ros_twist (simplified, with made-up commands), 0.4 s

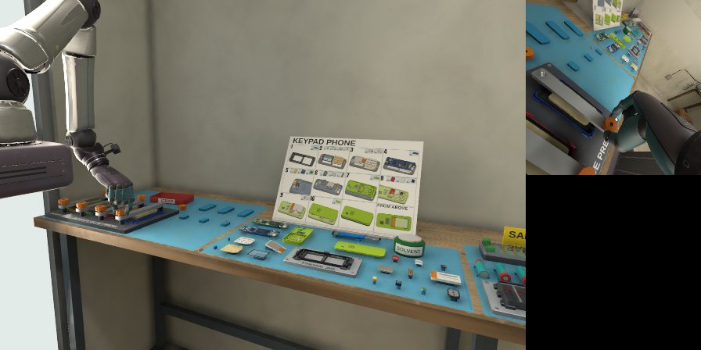R 407 101 856, 0 -1 -100, 11 -99 1, 11, tips 15 29 124, 17 65 126, 6 45 63, -10 43 56, -22 41 51. Base. Camera -267 -685 1130, 89 43 -17, 44 -90 2

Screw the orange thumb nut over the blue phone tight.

twist: {linear: {x: -0.001, y: 0.001, z: 0.000}, angular: {x: 0.02, y: 0.00, z: -0.25}}
gripper: {position: 0.000}
thumb: {thumb_x: 0.004, thumb_y: -0.002, thumb_z: 0.000}
index: {index_x: 0.000, index_y: 0.000, index_z: 0.000}
middle: {middle_x: 0.000, middle_y: 0.000, middle_z: 0.000}
ring: {ring_x: 0.000, ring_y: 0.000, ring_z: 0.000}
little: {little_x: 0.000, little_y: 0.000, little_z: 0.000}
cmd_vel: {linear: {x: 0.000, y: 0.000}, angular: {z: 0.000}}
